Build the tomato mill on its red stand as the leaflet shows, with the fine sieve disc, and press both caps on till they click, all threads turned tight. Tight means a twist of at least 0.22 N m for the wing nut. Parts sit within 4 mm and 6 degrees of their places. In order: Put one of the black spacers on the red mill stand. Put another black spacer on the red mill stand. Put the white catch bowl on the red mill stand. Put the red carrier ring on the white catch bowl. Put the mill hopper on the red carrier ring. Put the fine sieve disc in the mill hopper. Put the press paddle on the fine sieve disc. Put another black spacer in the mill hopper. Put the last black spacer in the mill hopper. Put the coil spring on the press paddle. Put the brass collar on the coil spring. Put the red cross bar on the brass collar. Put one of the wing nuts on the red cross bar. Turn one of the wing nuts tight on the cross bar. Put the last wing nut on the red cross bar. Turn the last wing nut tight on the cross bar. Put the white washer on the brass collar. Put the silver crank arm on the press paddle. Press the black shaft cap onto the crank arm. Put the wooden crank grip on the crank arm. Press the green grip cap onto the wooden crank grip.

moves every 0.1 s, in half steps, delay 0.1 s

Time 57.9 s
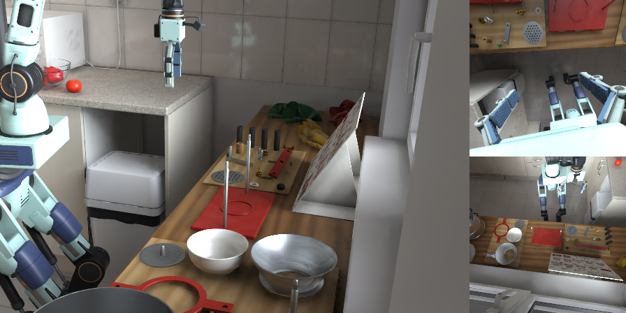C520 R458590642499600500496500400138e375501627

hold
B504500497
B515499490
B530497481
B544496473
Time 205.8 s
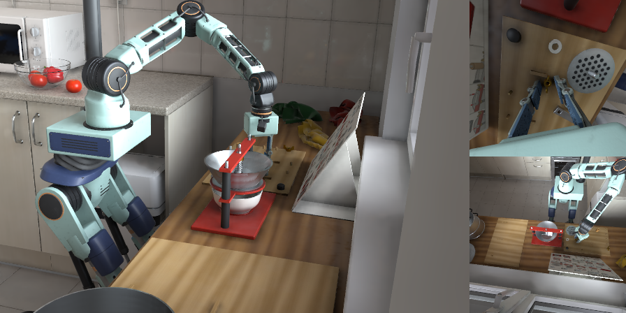C520 R525661654500600501403500475034e467551706

R500500500
hold
hold
hold
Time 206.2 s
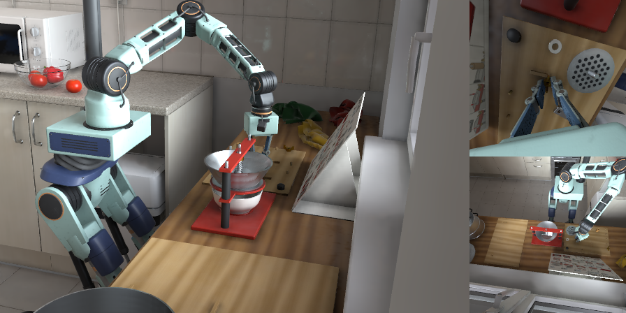C520 R525661654500600501403500475017e467551706

hold
R500500500500500500490
Re500508506
hold
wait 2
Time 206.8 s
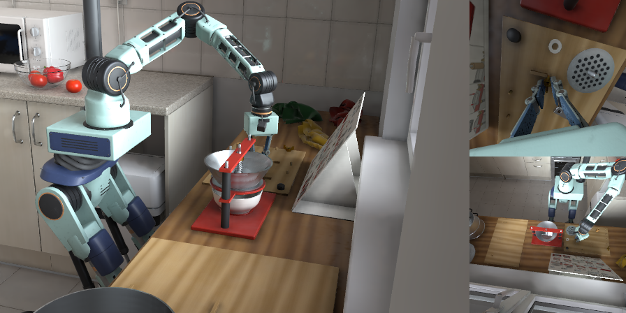C520 R525661654500600501403500475017e467552707

hold
R499470496500498500500
R497438488500492500500
R493414473500478500500
R489400457499466502500e482442472
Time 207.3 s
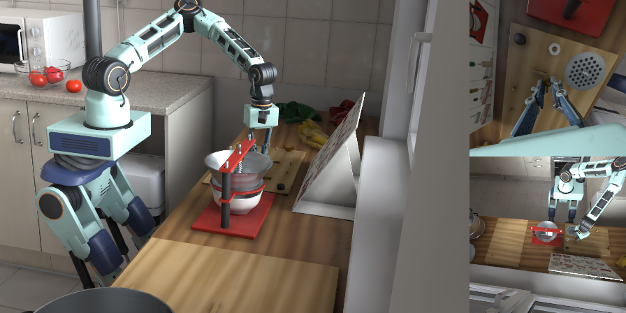C520 R525652653501600501404501471017e465548706

R486394448499460502500e483442465
R486396446501458502500e481440459
R485394444501458502500e478442456
R485394444499458502500e478444454
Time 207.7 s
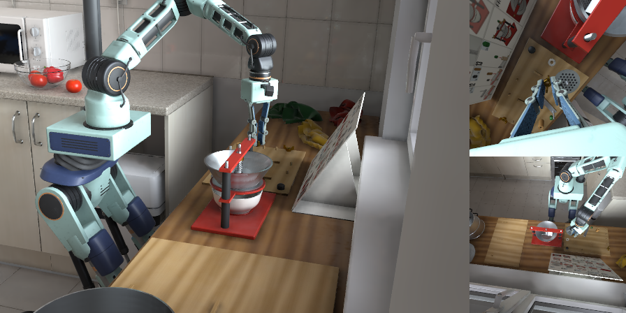C520 R522629641500600501418501443017e460534698

R485394442498456501500e477444450
R483404434500450500500e479448443
R477440413501434502500
R472470392499418502500
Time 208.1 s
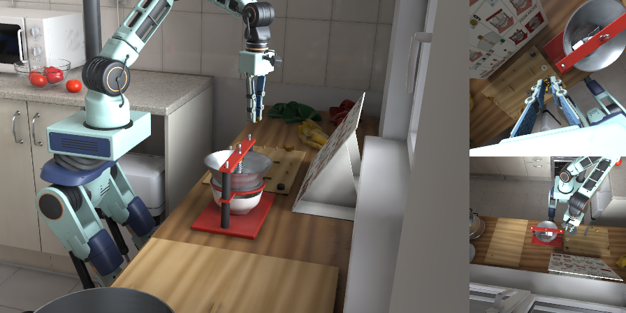C520 R518607628500600501444501417017e455521687

R471488381498410501500e502464411
R469492382498408501500e503472415
R469494382498408501500e504480414
R469496382500408500500e505488418
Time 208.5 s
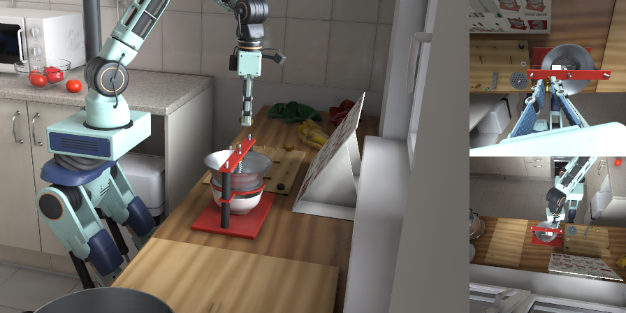C520 R511604602499600501509501400017e455513667

R468502384499410498500e508494421
R468508386498410499500e511500423
R474514399498420499500e511506433
R478520415498434501500
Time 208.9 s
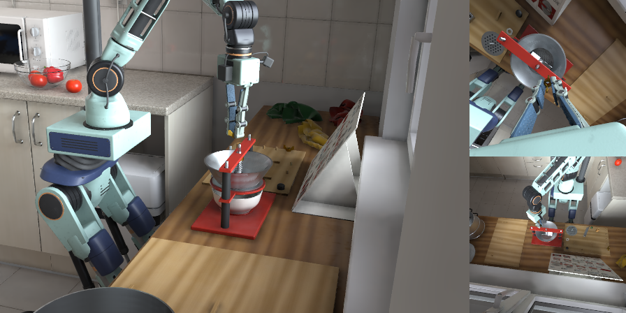C520 R504605577499600501570501428017e457512649

R485522444498456501500
R492520471498476499500
R497512490498490499500
hold
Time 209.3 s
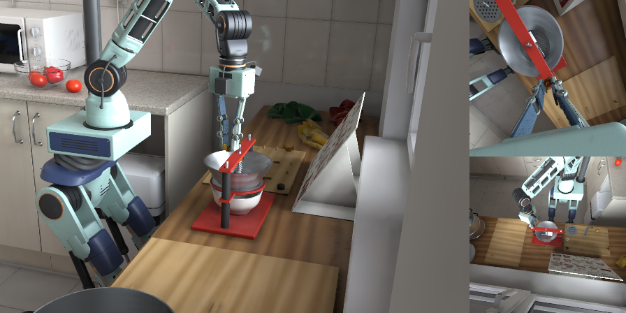C520 R501610566499600500587501451017e460514639

hold
hold
hold
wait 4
R496510485
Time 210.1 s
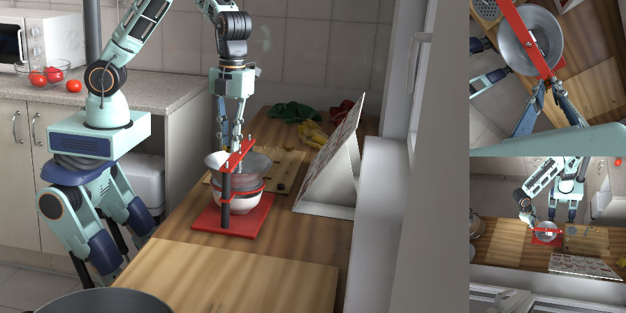C520 R501610566499600500587500451017e460514639

R492518471
R494522477
R497518490
R499516498
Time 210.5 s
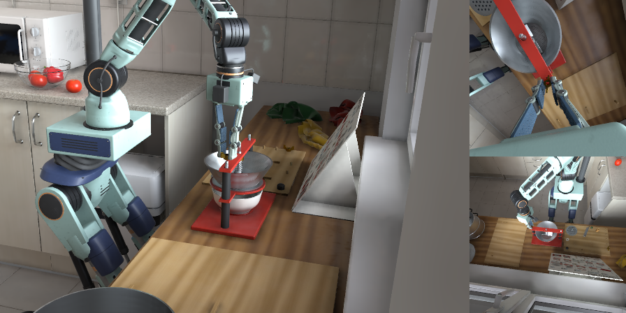C520 R500614562499600500587501451017e462516636

R500516500
R500516500
R500514500
R500510500
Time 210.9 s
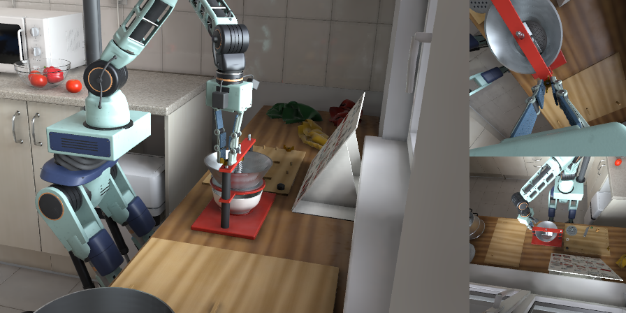C520 R500617562499600500587501451017e463517636

hold
hold
R500504500500506500500
R500502500500516500500
R500502500500540500500
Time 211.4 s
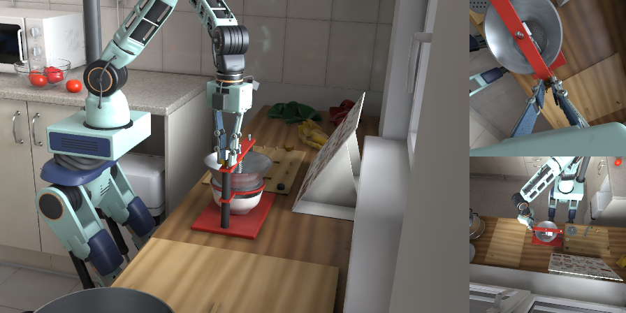C520 R500617562499600500587500450017e463517635

R500502500500568500500
R500502500500584500500
R500502500500590500500
R500502500500592500500
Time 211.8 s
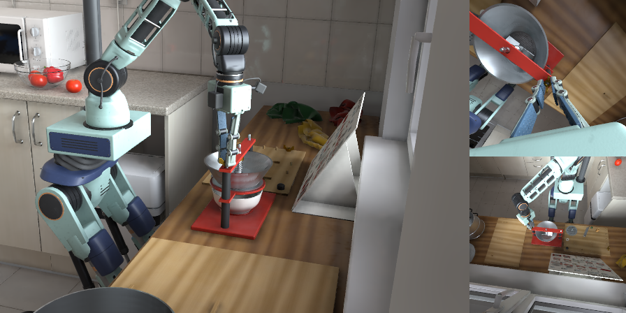C520 R500617562499600500556500417017e466519637

R500504500498592501500
R500502500498592501500
R500502500499592498500
R500502500499594498500
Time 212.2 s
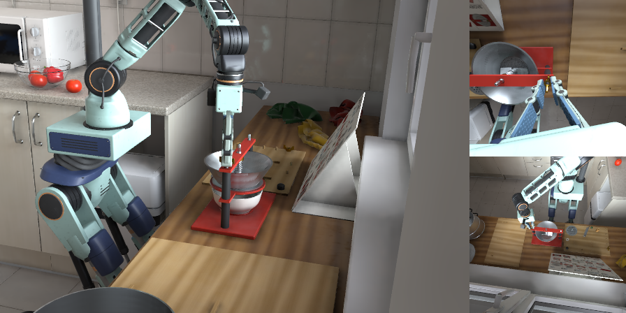C520 R500617562499600500491500400017e470522640

R499502498500592500500
R499502498500592500500
R499502498498594501500
R499502498498592501500
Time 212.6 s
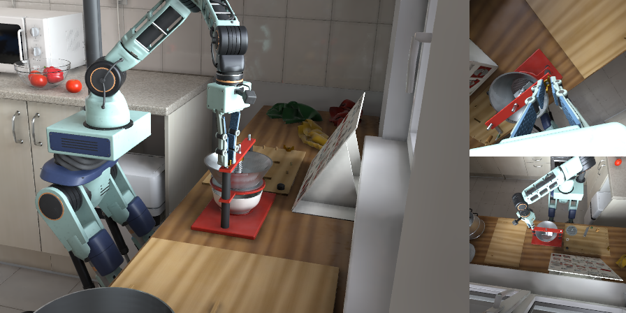C520 R500617562500600500429500429017e474526643

R499502498498592501500
R499502498500592500500
R498502499498594501500
R498502499498592501500
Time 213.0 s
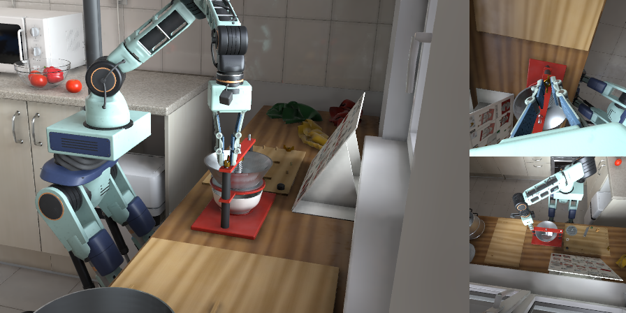C520 R500617562499600500400499491017e478531645

R498502499498592501500
R498502499500594500500
R498502499498592501500
R498500499498592501500
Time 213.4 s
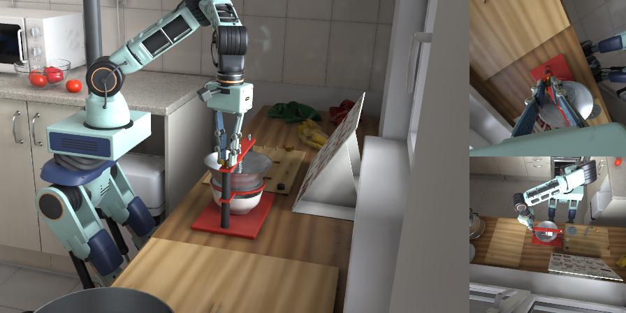C520 R501617562499600500418499557017e482536647

R498502499498590501500
R498502499498592501500
R496502499498594501500
R496502501498592501500
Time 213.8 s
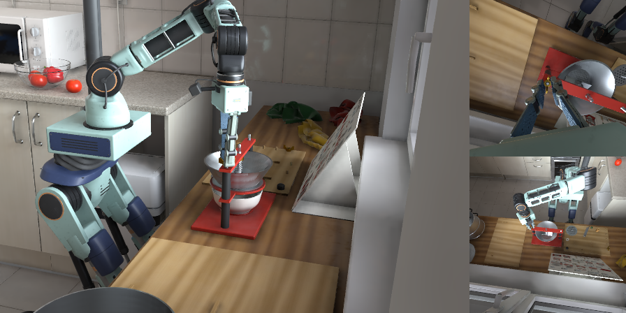C520 R501617562499600500473500596017e486541648

R496502501498592501500
R496502501500592500500
R496500501500592500500
R496502501500592500500
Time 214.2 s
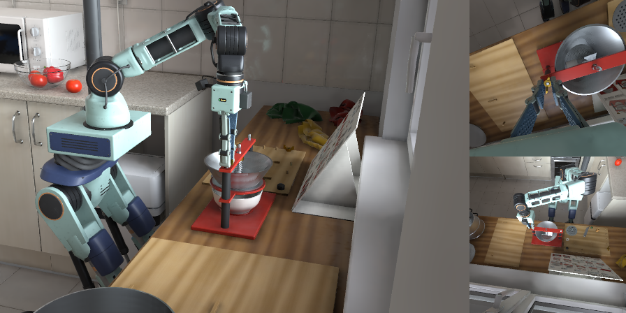C520 R501617562500600500540500592017e489546649

R496502501500594500500
R496502501501586502500
R496502501501574502500
R496500501500550500500
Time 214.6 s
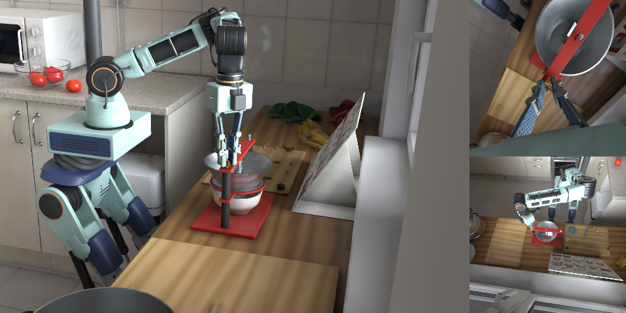C520 R501617562500600500588500547017e491550649

R496500501501522502500
hold
hold
R500500500500500500500
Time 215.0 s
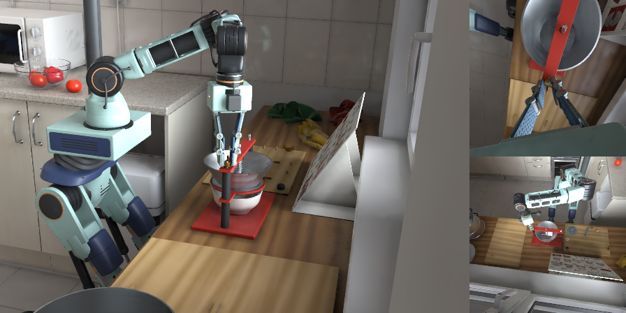C520 R501617562500600500597500525017e492552649

hold
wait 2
R498500501500488500535
R498500501501472502500
R498502501501440502500
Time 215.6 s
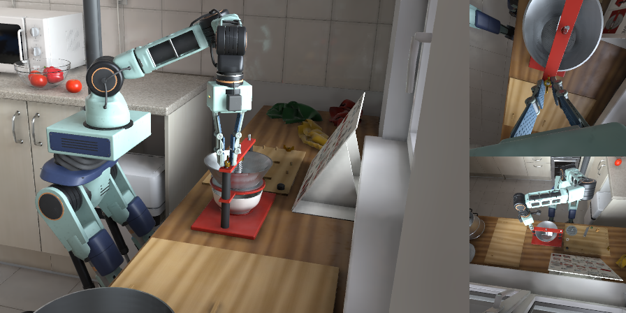C520 R500617562499600500595501532020e491551649

R500500500500410500500e488476501
R501500502500398500500
R501500502500394500500
R500500500500394500500e482466496
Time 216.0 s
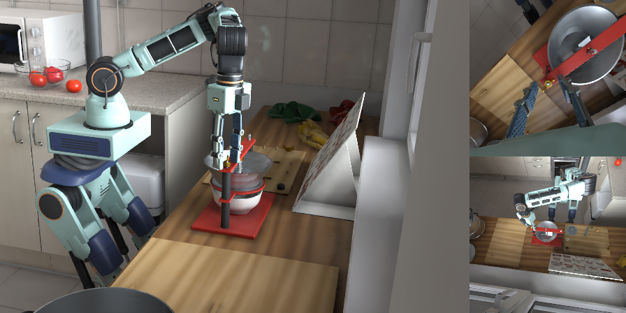C520 R500618562499600500555501584052e489546649

R499500498501394502500
R500500500501394502500
R500498500502394499500e477466492
R500498500502396499500
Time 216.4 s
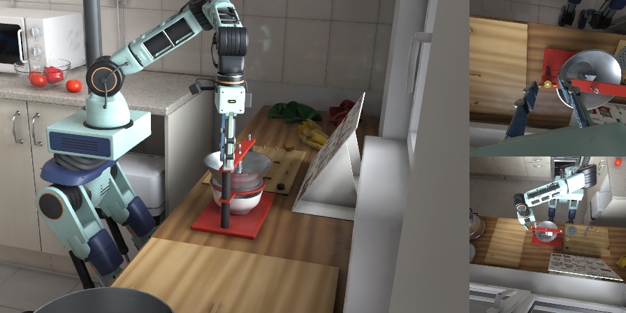C520 R500618562499600500477500597052e484538648

R502500499500400500500
R500500500500412500500
R498500501500432500500e484482494
R500500500500462500500
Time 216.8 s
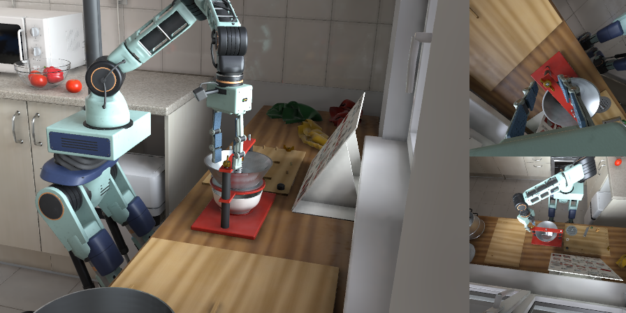C520 R500618562499600500419499559052e479531646

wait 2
R499500498500500500500
R500500500
R500500500500502500460
R500500500500512500460
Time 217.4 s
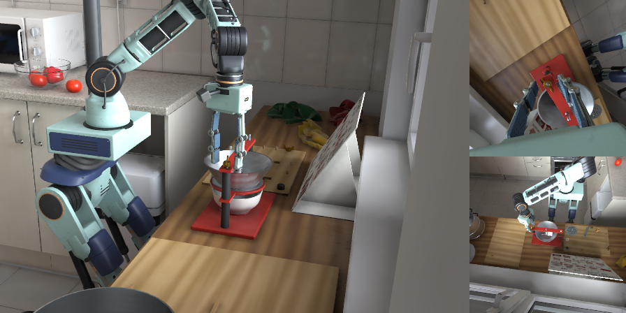C520 R500618562499600500413499550052e478530645

R500500500500528500461
R500500500500560500500
R501500502500590500500e524530512
R501500502498602501500
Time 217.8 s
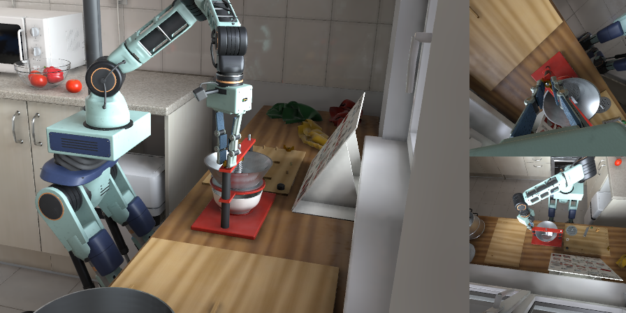C520 R500618562499600500429499570018e479532646

R500500500498606501500e526538512
R500500500499606498500
R500500500499606498500e525538508
R500500500498606501500
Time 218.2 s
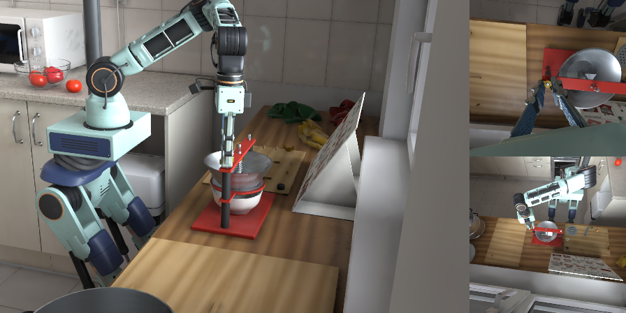C520 R500618562499600500501500600017e485540648

R500502500499608502500
R500502500498606501500e519536503
R500502500498602501500
R499502498498588501500
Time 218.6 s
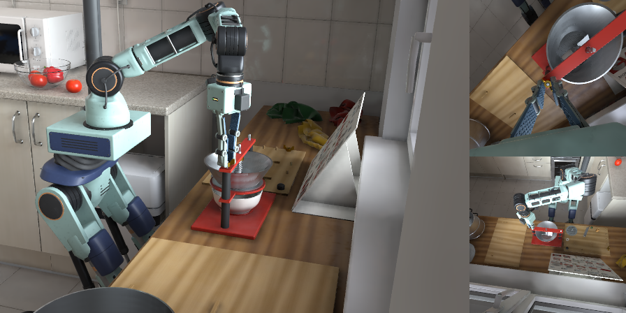C520 R500618562499600500573500569017e490548649

R498502499500568500500e510524499
R498502499500538500500
hold
hold
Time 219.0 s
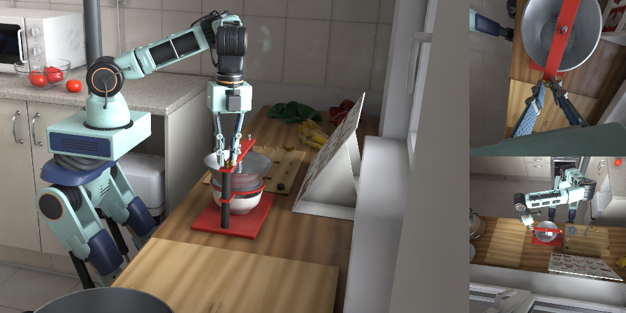C520 R500618562499600500597501524017e492552649

R498500499500488500535
R498500499500470500500
R498500499501436502500
R500500500501406502500e488476501
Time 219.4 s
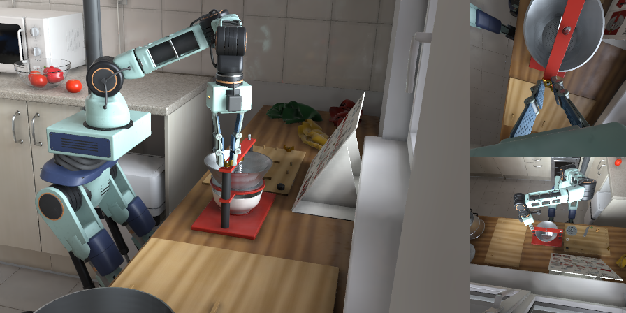C520 R500618562500600500594500534025e491551649

R502500499500390500500
R501500502500390500500e484466500
R500500500500388500500
R500500500500388500500
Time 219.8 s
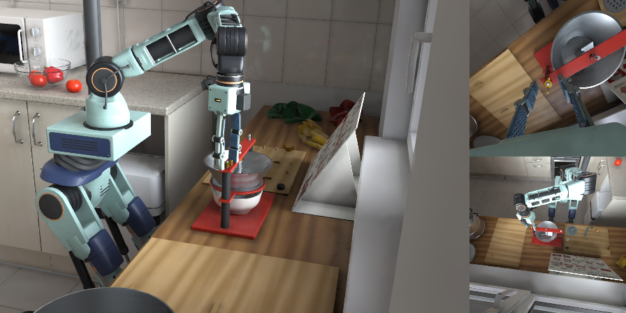C520 R500618562499600500544500590052e488544649

R500500500500390500500e478466493
R500498500501390502500
R500500500501390502500
R500500500502388499500e474464486
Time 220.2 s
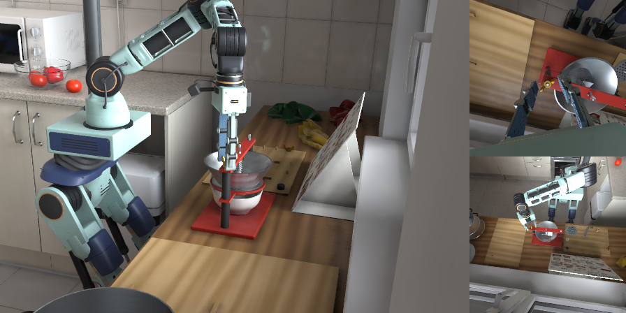C520 R500618562499600500461500592052e483536648

R500498500502390499500
R502498499500388500500
R500498500500388500500e469470485
R498500501500388500500
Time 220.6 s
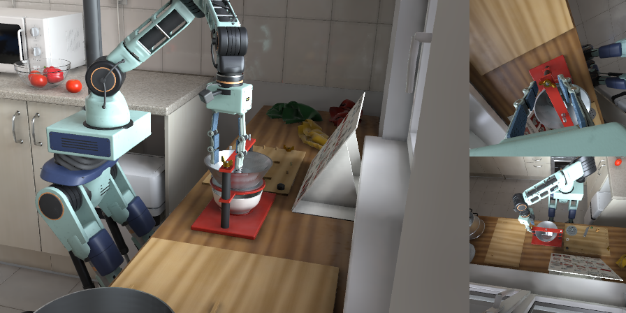C520 R500618562499600500405499531052e476528644

R500500500501388502500
R499498498501390502500e472474480
R502500499500390500500
R500500500500388500500
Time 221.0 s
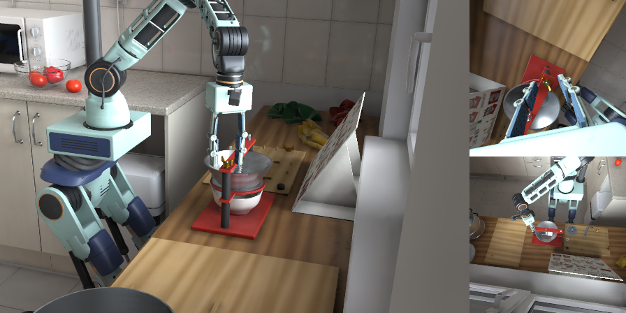C520 R500618562499600500414499449052e470522640

R498498501500390500500e474480480
R500500500501388502500
R502500499501390502500
R499500498500388500500
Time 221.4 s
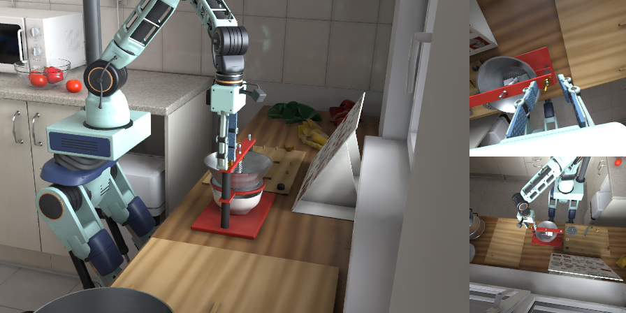C520 R500618562499600500482499402052e463517636

R500500500500390500500e477488481
R501500502500390500500
R500500500501390502500
R498498499501388502500
